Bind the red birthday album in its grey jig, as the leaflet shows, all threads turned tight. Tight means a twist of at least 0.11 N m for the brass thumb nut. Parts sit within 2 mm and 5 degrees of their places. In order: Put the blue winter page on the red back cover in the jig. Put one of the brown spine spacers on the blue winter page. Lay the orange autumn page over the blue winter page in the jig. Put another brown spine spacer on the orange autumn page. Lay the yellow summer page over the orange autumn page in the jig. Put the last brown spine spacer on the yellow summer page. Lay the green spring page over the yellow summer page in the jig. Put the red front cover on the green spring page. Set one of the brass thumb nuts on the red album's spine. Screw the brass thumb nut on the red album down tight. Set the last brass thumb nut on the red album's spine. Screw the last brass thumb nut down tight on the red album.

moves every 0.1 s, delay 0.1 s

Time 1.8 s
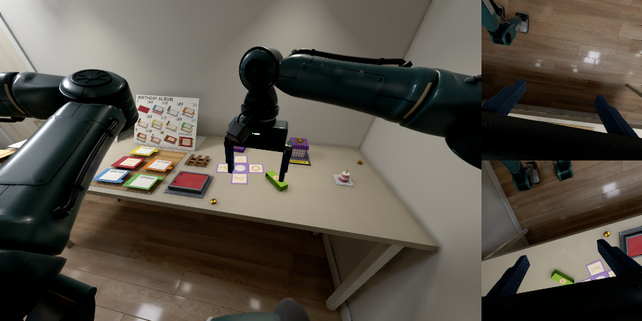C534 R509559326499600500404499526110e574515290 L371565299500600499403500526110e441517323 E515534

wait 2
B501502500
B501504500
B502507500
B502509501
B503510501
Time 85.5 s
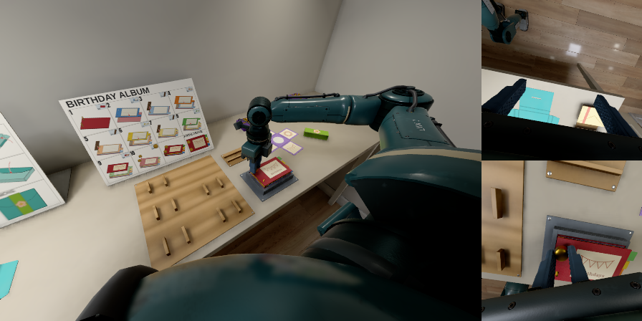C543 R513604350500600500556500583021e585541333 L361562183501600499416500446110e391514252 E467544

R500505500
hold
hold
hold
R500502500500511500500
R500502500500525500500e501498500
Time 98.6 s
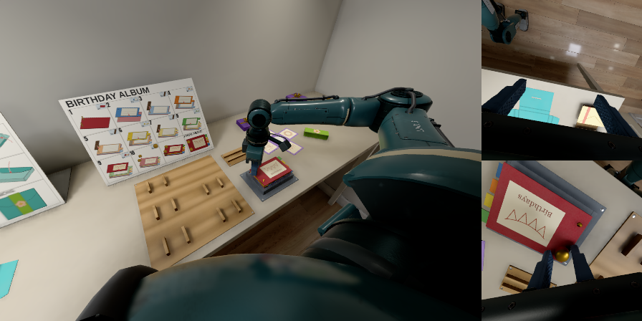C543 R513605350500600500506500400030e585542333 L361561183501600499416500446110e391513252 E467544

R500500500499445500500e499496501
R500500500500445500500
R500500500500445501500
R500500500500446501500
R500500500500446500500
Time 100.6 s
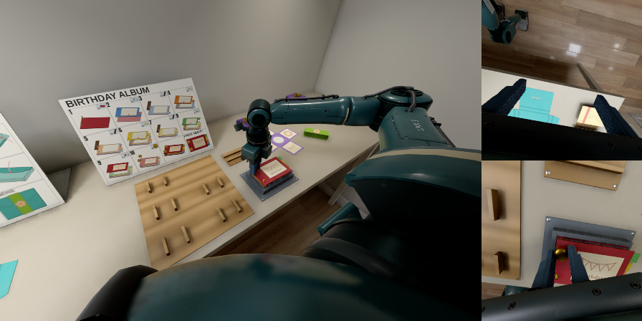C543 R513605350500600500557500582022e585541333 L361561183501600499416500446110e391513252 E467544

R500500500500512500491
R500500500500524500500e501497500
R500500500500538500500
R500500500500549500500
R500500500500554499500
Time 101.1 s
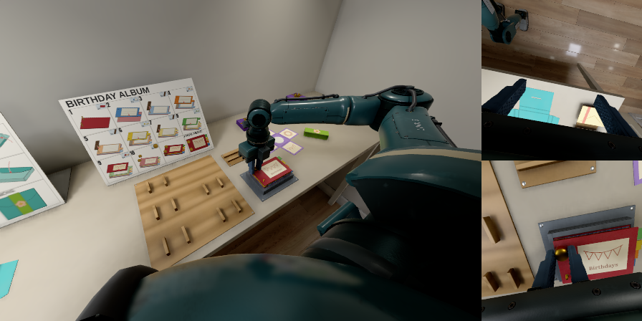C543 R513605350500600500595500530021e585541333 L361561183501600499416500446110e391513252 E467544

R500500500500555499500
R500500500501555499500e501499500
R500500500501555499500
R500500500500555500500
R500500500500555500500
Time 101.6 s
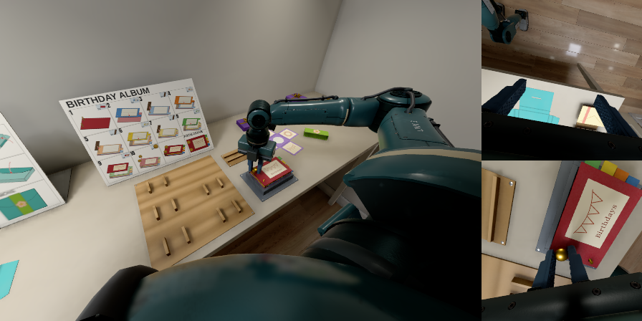C543 R513605350499600500574501433021e585542333 L361562183501600499416500446110e391514252 E467544

R500500500500555499500e499498501
R500500500500555499500
R500500500500555499500
R501500500500555500500
R501500500500555500500
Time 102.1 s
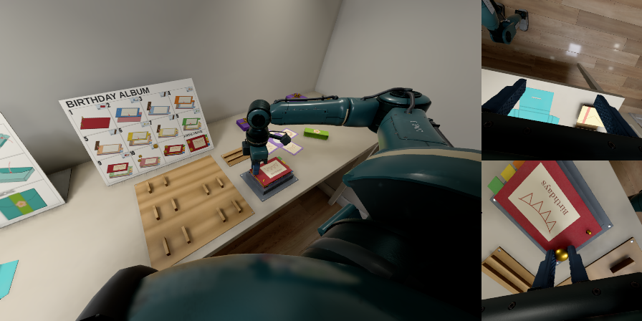C543 R513605350500600500489500401021e585542333 L361562183501600499416500446110e391514252 E467544

R500500499500555499500e499498501
R500500499500555499500
R500500499500554500500
R500500500500555500500
R500500500500555499500
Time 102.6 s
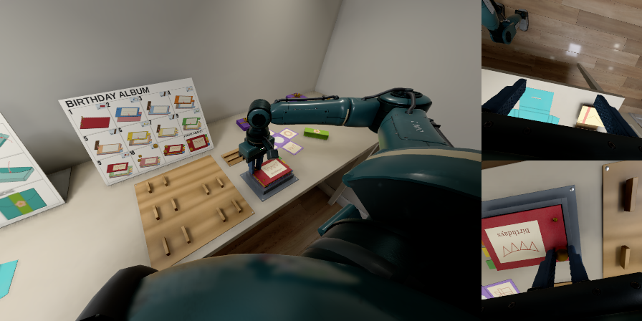C543 R513605350500600500409500459021e585542332 L361561183501600499416500446110e391513251 E467544

R500500499500555499500e501499500
R500500499501555500500
R500500500500555500500
R500500500500555499500
R500500500500555499500e498499501
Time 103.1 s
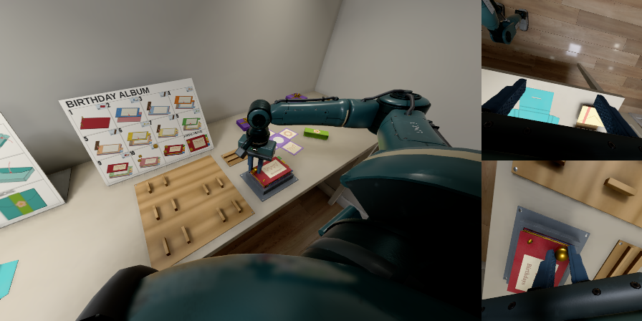C543 R513605350500600500418500558021e585543332 L361562183501600499416500446110e391514252 E467544

R500500500500553500500
R500500500500543500500
R500500500500531499500
R500500500500517499500
hold
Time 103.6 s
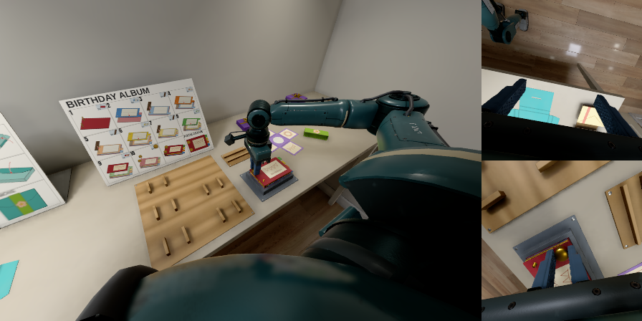C543 R513605350500600500474500597021e585544333 L361562183501600499416500446110e391514252 E467544

hold
R500500500500500500510
R500500500500500500509
hold
hold
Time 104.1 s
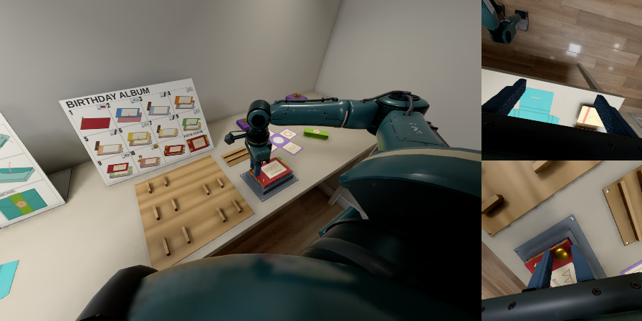C543 R513605350500600500475500597030e585544332 L361562183501600499416500446110e391514252 E467544

R500500500500498500500
R500500500500489500500
R500500500500477500500
R500500500500462500500
R500500500500451501500e501495500
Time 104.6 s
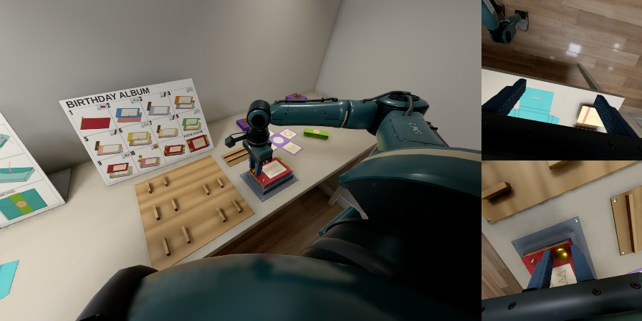C543 R513605350500600500436500577030e585544332 L361562183501600499416500446110e391514252 E467544

R500500500500446501500
R500500500500445500500
R501500499499445500500
R500500500499445500500
R500500500500446500500
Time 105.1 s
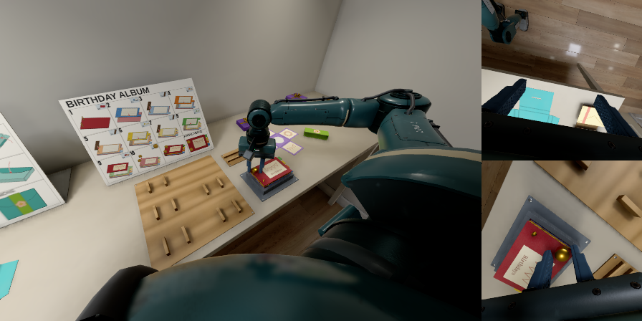C543 R513605350500600500400500493030e585543333 L361561183501600499416500446110e391514252 E467544

R500500500500446500500
R500500500500445500500e501497500
R500500500499445500500
R500500500499445500500
R500500500500445501500
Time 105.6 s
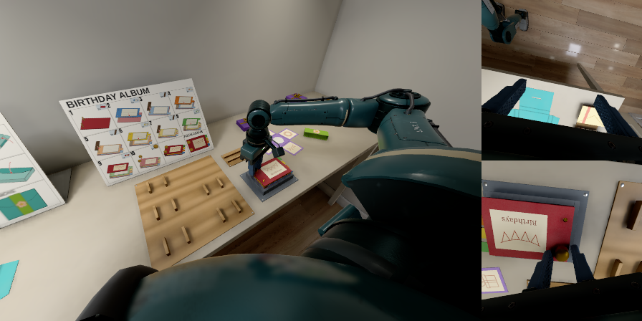C543 R513605350500600500455500411030e585543333 L361562183501600499416500446110e391514252 E467544

R500500500500445501500e500498500
R500500500500445500500
R500500500500445500500
R500500500499445500500
R500500500499445500500e499497501
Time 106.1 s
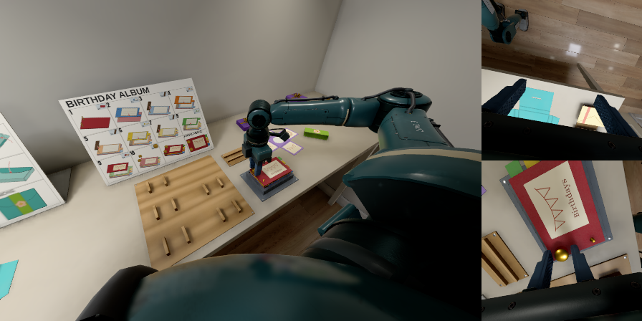C543 R513605350500600500554500416030e585542333 L361561183501600499416500446110e391513252 E467544

R500500500500445500500
R500500500500445501500
R500500500500445501500
R500500500500445500500
R500500500500445500500e498497501
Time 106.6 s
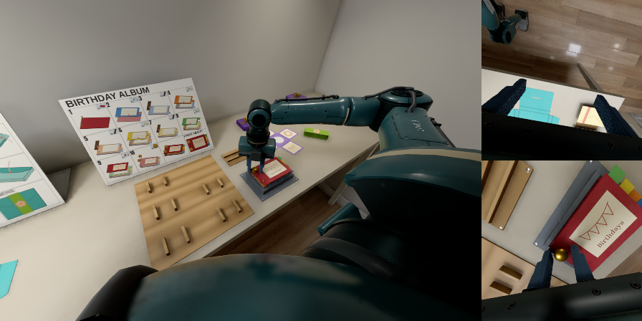C543 R513605350500600500600500505030e585542333 L361561183501600499416500446110e391513252 E467544

R500500500499446500500
R500500500499447500500
R500500500500457500500
R500500501500470501500
R500500500500484501500
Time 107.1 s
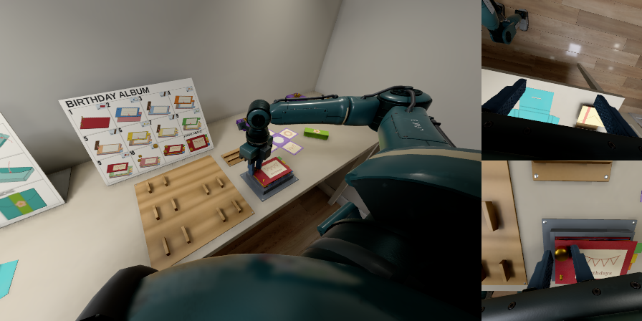C543 R513605350500600500562500579030e585541333 L361561183501600499416500446110e391513252 E467544

R500500500500495500500
hold
hold
R500500500500500500491
hold
hold
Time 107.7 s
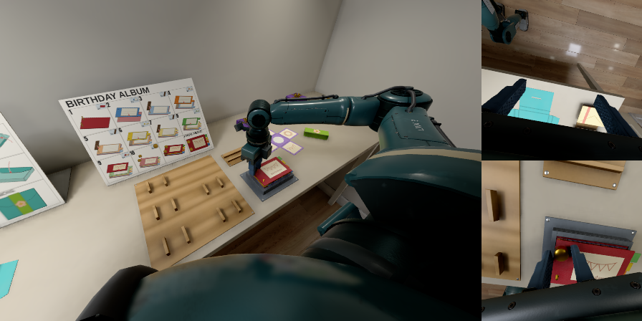C543 R513605350500600500558500582022e585541333 L361561183501600499416500446110e391513252 E467544

R500500500500500500491
hold
hold
R500500500500506500500
R500500500500517500500
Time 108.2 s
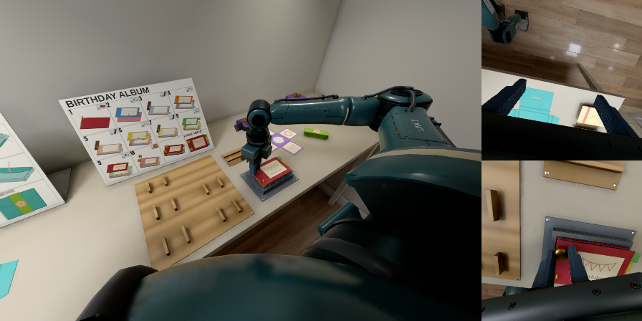C543 R513605350500600500559500581021e585541333 L361561183501600499416500446110e391513252 E467544

R500500500500531500500
R500500500500544500500e501496500
R500500500500552500500
R500500500500555499500
R500500500500555499500
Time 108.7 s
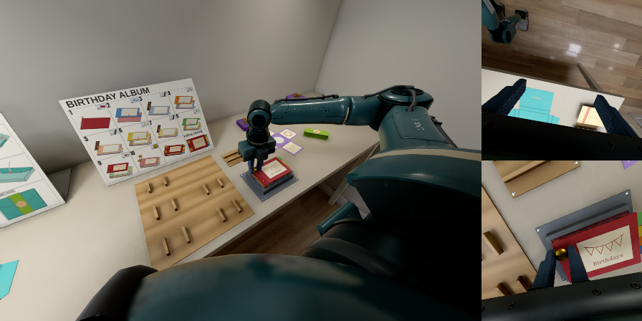C543 R513605350500600500598500520021e585541333 L361562183501600499416500446110e391514252 E467544

R500500500501555499500
R501500500501555499500
R501500500500555499500e501499500
R500500500500555499500
R500500500500555499500
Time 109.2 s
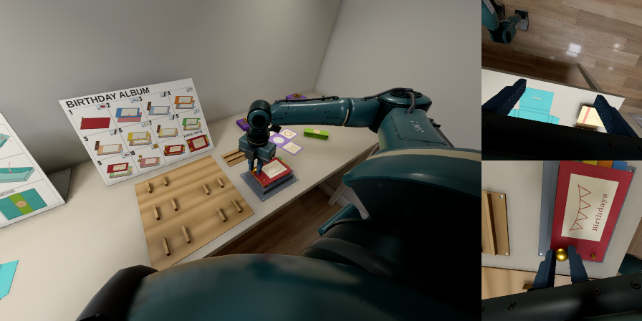C543 R513605350500600500566500425021e585542333 L361561183501600499416500446110e391514252 E467544

R500500500500555500500
R500500500500555500500e500499500
R500500499500555499500
R500500499500555499500
R500500500500555500500
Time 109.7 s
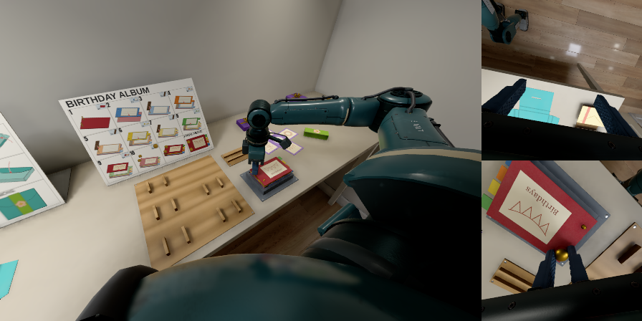C543 R513605350500600500469500405021e585542333 L361561183501600499416500446110e391513252 E467544

R500500500500555500500
R500500500500555499500e499498501
R500500499500555499500
R500500499501555500500
R500500500501555500500
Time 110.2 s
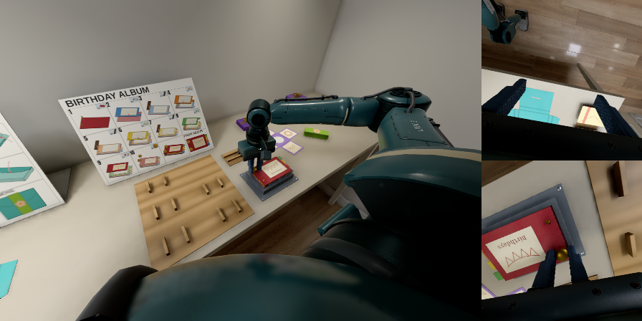C543 R513605350500600500402500480021e585542333 L361561183501600499416500446110e391513251 E467544

R501500500500554499500
R500500500500554499500e501499500
R500500500500555500500
R500500500500555500500
R500500500500549499500
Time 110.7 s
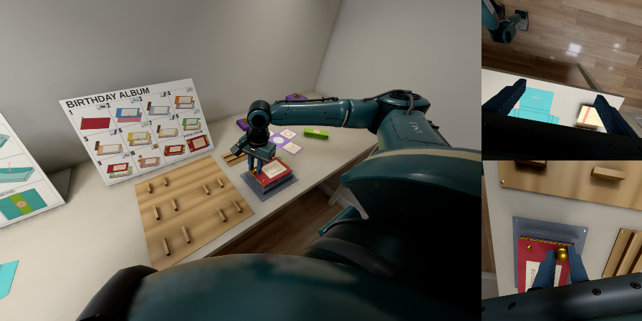C543 R513606350499600500433500574021e585544332 L361562183501600499416500446110e391514252 E467544

R500500500500538499500
R500500500500523499500e499498501
R500500500500510500500
hold
hold
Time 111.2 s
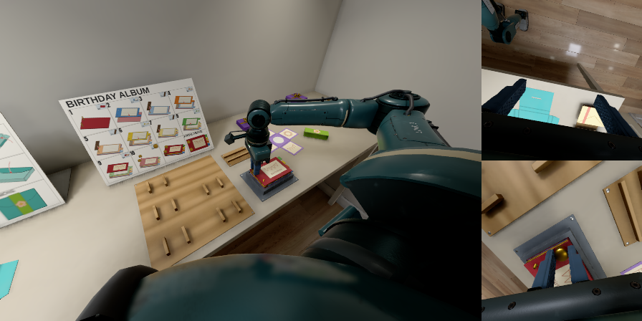C543 R513605350500600500476500597021e585543332 L361562183501600499416500446110e391514252 E467544

R500500500500500500510
R500500500500500500509
hold
hold
R500500500500498500500
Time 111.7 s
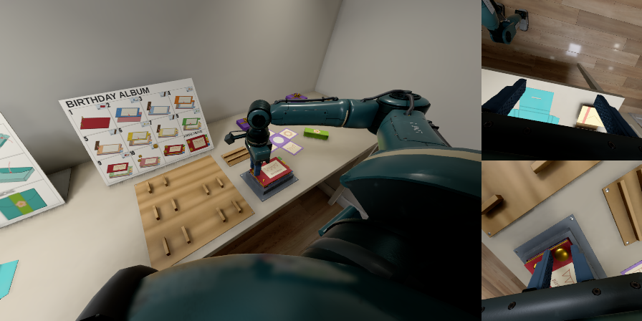C543 R513605350500600500476500597030e585543332 L361561183501600499416500446110e391514252 E467544

R500500500500489500500
R500500500500476500500
R500500500500462500500
R500500500500451500500
R500500500500446500500e501498500
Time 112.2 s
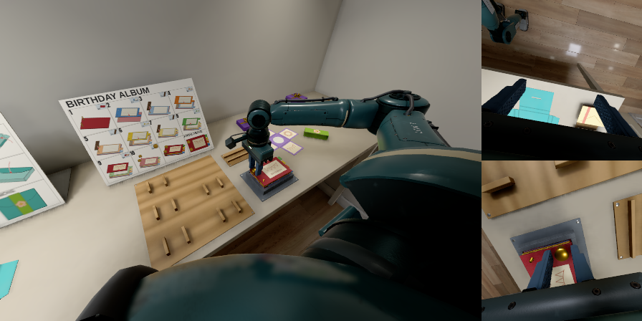C543 R513605350500600500429500570030e585543332 L361562183501600499416500446110e391514252 E467544

R500500500499445500500
R500500500499445500500
R500500500499445501500
R500500500500445501500e500496500
R500500500500446500500
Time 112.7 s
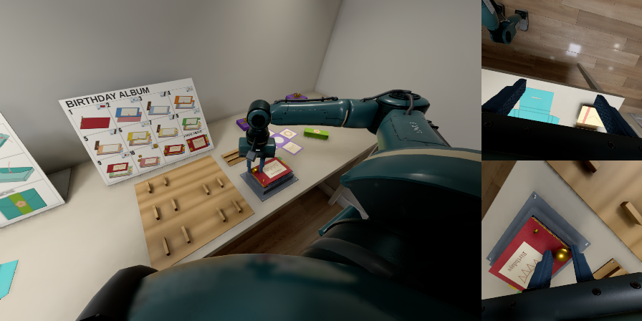C543 R513605350500600500401500483030e585542332 L361561183501600499416500446110e391513252 E467544

R500499500500446500500
R500500500499445500500
R500500500499445500500
R500500500500445500500
R500500500500445501500e500497500
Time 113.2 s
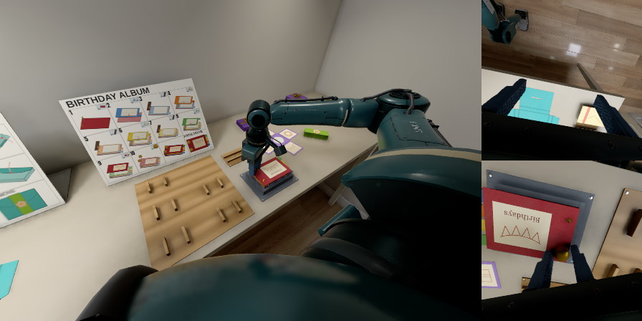C543 R513605350500600500474500403030e585543333 L361562183501600499416500446110e391514252 E467544

R500500500500445501500
R500500500500445500500
R500500500500445500500
R500500500499445500500
R501500500499445500500e501498500
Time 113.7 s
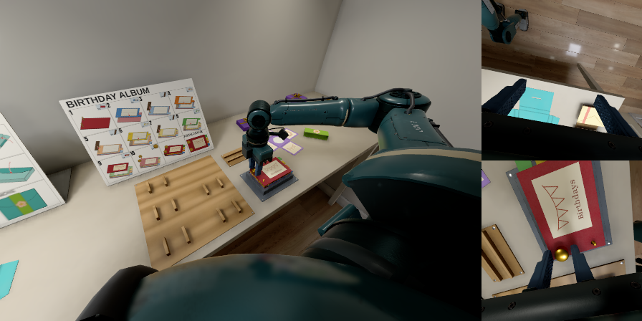C543 R513605350500600500563500422030e585542333 L361562183501600499416500446110e391514252 E467544

R500500500500445500500
R500500500500445501500
R500500499499445500500e501498500
R500500500500445500500
R499500500500445501500
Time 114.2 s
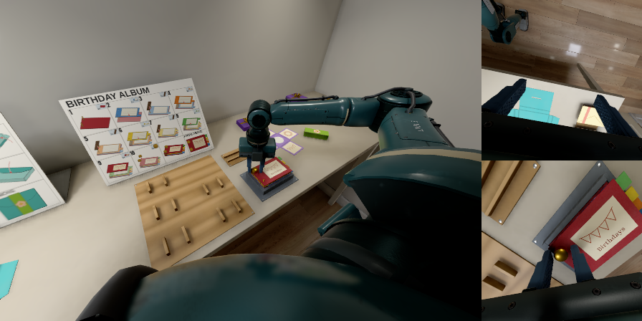C543 R513605350500600500599500515030e585542333 L361562183501600499416500446110e391514252 E467544

R500501500499448501500
R500500500500457500500
R500500500500469500500e499496501
R500500500500483500500
hold
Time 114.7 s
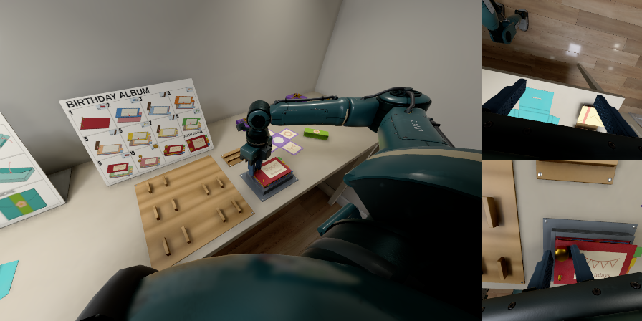C543 R513605350500600500559500580030e585541333 L361561183501600499416500446110e391514252 E467544

hold
hold
R500500500500500500491
hold
R500500500500500500491
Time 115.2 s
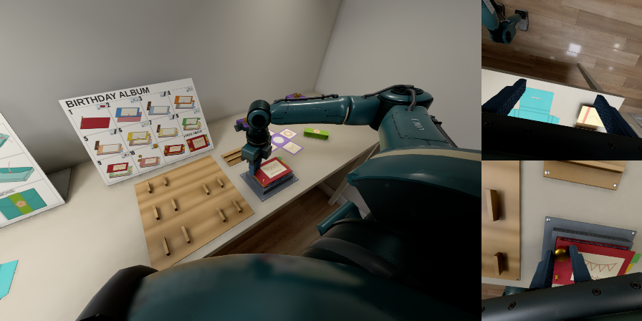C543 R513605350500600500558500582022e585541333 L361561183501600499416500446110e391513252 E467544

R500500500500501500491
hold
R500500500500500500500
R500500500500503500500
R500500500500518500500
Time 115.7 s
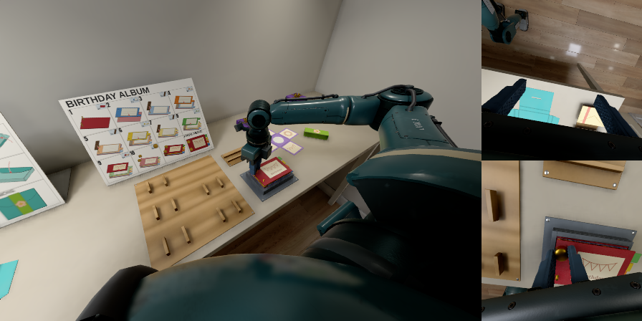C543 R513605350500600500560500580021e585541333 L361561183501600499416500446110e391513252 E467544

R500500500500535500500
R500500500500546500500
R500500500500552500500
R500500500500555499500
R500500500500555499500e499497501
